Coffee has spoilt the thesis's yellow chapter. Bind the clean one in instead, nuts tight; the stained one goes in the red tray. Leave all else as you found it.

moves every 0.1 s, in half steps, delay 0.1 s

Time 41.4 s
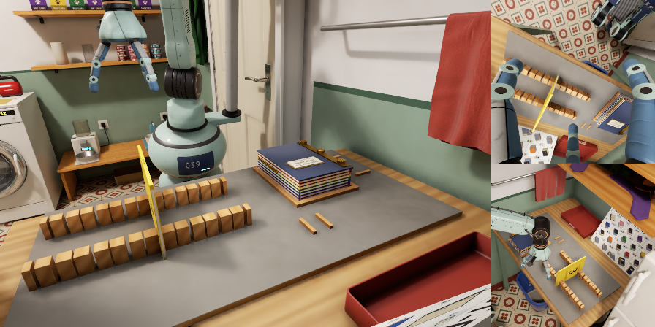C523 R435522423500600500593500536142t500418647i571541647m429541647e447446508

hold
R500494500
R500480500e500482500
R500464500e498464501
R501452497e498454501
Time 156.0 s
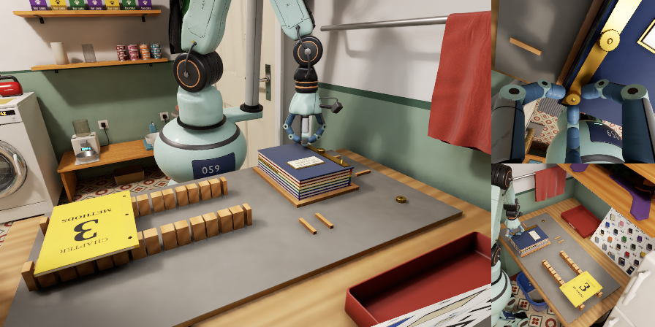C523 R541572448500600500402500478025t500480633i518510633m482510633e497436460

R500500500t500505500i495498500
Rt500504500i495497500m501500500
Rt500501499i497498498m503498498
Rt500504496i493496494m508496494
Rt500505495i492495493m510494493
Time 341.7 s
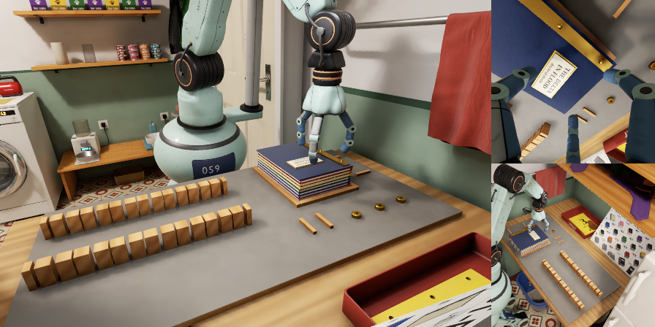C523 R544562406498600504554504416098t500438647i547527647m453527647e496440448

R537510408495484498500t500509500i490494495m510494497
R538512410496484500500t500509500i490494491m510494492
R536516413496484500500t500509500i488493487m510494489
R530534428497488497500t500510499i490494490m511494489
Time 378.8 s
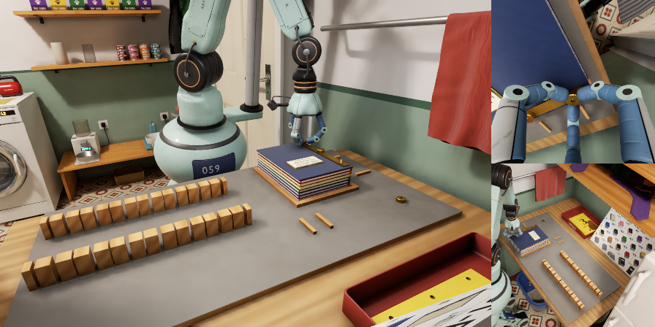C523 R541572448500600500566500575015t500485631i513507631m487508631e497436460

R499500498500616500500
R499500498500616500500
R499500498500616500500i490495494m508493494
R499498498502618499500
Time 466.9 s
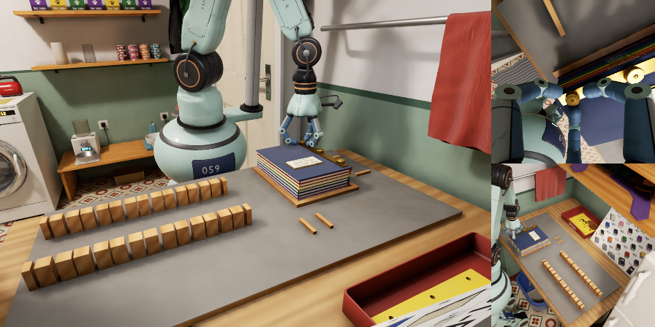C523 R541573448500600500446500416032t500476632i521511632m480513633e497436460

R500482500
R498460501t500495501i504503501m496502500
R489434494t500490505i512507507m488506507
R478418483t500487507
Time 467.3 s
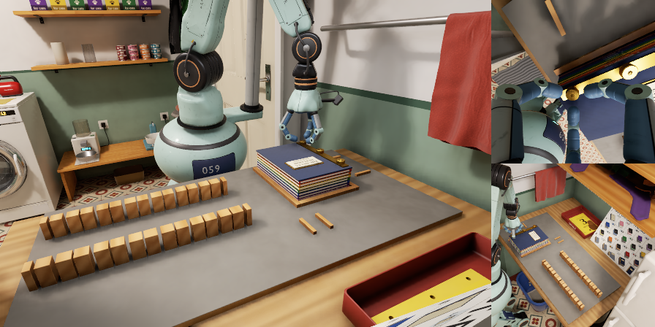C523 R541568448500600500446500416034t500475632i521513633m479513633e493434462

R460414470
R446420461
R440428457t500498501m499501500
R440432457t500498501
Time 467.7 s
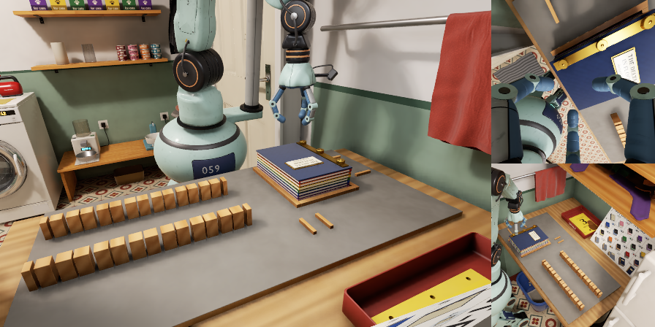C523 R533551442501600500446501416059t500462639i532519640m468518640e475429469

R452446465t500501500
R469464476t500501500
R483482485t500501500
hold
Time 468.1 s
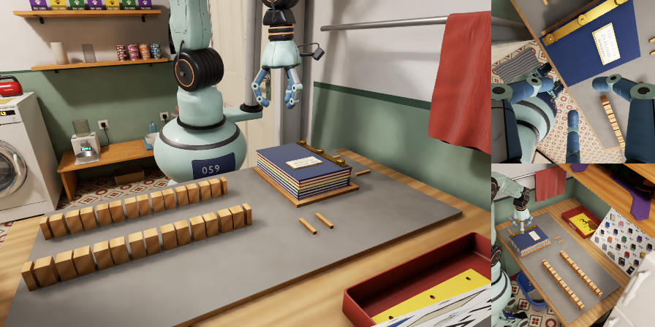C523 R522539435501600500446501416060t500463640i533519640m467519640e464427477

hold
R500500500
hold
hold
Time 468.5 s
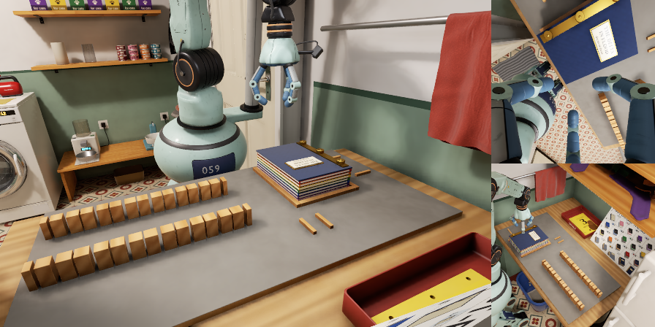C523 R522538434500600500446500416060t500462640i533519640m467519640e463427477

hold
hold
hold
hold
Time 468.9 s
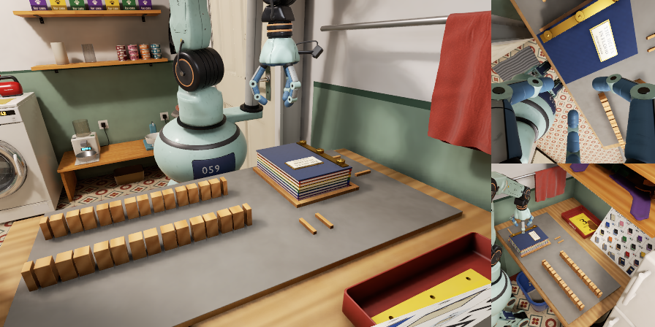C523 R522538434500600500446500416060t500462640i533519640m467519640e463427477

hold
hold
hold
hold
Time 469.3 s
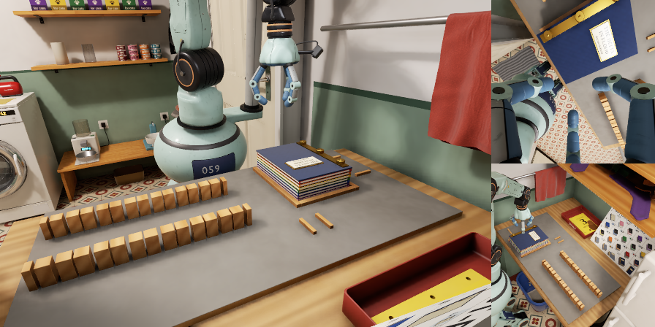C523 R522538434500600500446500416060t500462640i533519640m467519640e463427477

done
